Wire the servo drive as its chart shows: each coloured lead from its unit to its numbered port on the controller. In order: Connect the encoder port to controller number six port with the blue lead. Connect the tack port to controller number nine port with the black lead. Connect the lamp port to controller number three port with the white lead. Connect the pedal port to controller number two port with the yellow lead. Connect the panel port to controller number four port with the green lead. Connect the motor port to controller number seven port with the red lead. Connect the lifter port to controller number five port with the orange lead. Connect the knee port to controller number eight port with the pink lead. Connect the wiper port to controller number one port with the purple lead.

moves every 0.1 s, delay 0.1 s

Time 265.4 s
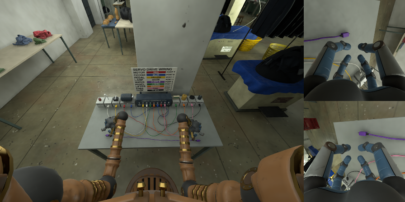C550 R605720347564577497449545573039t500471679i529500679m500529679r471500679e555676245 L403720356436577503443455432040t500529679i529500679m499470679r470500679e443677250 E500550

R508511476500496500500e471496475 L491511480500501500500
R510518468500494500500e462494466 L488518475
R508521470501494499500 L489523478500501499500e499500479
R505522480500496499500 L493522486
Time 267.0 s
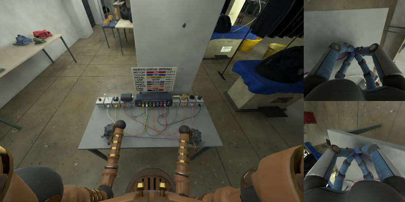C550 R609735334564576503443546568011t500487675i517496676m496517676r488500674e541674231 L398735346436577504441455433012t500514674i518504676m497482676r487500674e441677239 E500550

R498480499t500501499 L502479499
R498482499i491504495 L502482499
R499491499 L501491499
hold
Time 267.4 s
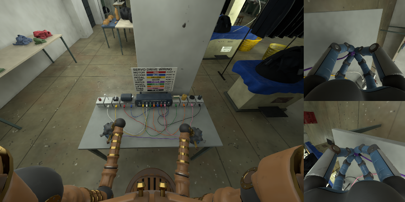C550 R608727334564577503443545568010t500487674i516496676m496517676r488500674e540673231 L399728346436577505441455433012t500514674i518505676m496482676r488500673e441677239 E500550

hold
hold
hold
hold
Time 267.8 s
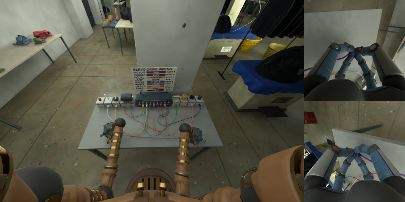C550 R608727334564576503443546568010t500487674i516496676m496517676r488500674e540673230 L399727346436577504441455433012t500514674i518505676m496482676r488500673e441677239 E500550

hold
hold
hold
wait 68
R498495511500496500500 L500497505500503500500
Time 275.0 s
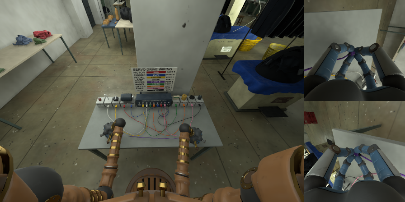C550 R608727334564576503443546568010t500487674i516496676m496517676r488500674e540673231 L399727346436577504441455433012t500514674i518505676m496482676r488500673e441677239 E500550

R493491525501492500500 L499494511501507501500
R486487538501489500500 L498491518502511501500
R479485547501486500500e519505522 L497490522502514501500
R471485549502484500500 L496489524502515501500
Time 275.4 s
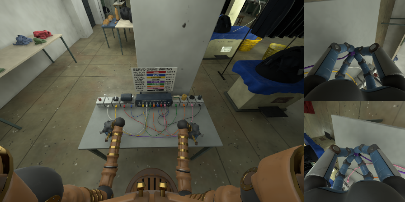C550 R603723348564576512435546560010t500487674i516496676m496517676r488500674e545675235 L398725353437576513433455441012t500514674i518505676m496482676r488500673e441677239 E500550

R465487545502484500500 L495489524503515501500
R460489542502484500500 L494490524503515501500
R457490539501483500500 L492490523503516502500
R453492536501483500500 L492491524503516502500
